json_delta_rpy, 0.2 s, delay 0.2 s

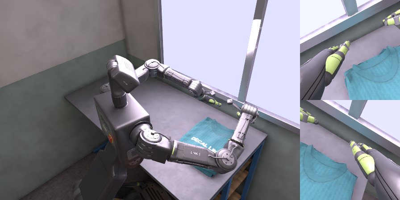R 604 -202 136, -21 20 -96, 94 31 -14, 29, tips 55 104 75, 26 143 97, 5 153 102, -18 145 97, -40 123 85. L 559 -30 138, -9 -28 -96, -96 -22 15, 28, tips 55 -104 74, 26 -140 101, 4 -153 102, -18 -145 98, -40 -123 85. Base. Camera -224 -801 1061, 36 72 -60, 87 -50 -7

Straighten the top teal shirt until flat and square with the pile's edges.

{"right": {"position": {"x": 1.0, "y": 0.9, "z": 0.2}, "rotation": {"roll": 0.1, "pitch": 0.2, "yaw": -0.4}}, "left": {"position": {"x": 0.8, "y": 0.1, "z": 0.4}, "rotation": {"roll": 0.0, "pitch": 0.3, "yaw": 0.6}, "grip": 0.28}}
